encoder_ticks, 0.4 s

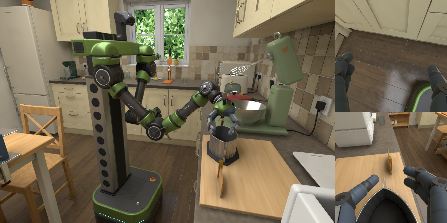R joints -5 38 100 -44 -84 138, 673 -370 1029, 3 -88 -47, -100 -6 5, 43, tips 0 -31 146, 12 30 147, -12 30 147. L joints 87 -37 122 37 -102 9, 217 377 598, 47 36 -81, 32 -92 -23, 126, tips 0 75 145, 12 -74 147, -12 -74 147. Torso joints 442. Base. Camera 676 -995 1307, -31 89 -33, 94 33 1
1993,2478,3188,1546,1097,3612,43,0,-31,146,12,30,147,-12,30,147,3033,1625,3437,2465,884,2149,126,0,75,145,12,-74,147,-12,-74,147,442,0,0,2048

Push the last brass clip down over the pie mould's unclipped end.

2110,2476,3163,1645,1168,3567,43,0,-31,146,12,30,147,-12,30,147,3033,1625,3437,2465,884,2149,126,0,75,145,12,-74,147,-12,-74,147,442,0,0,2048
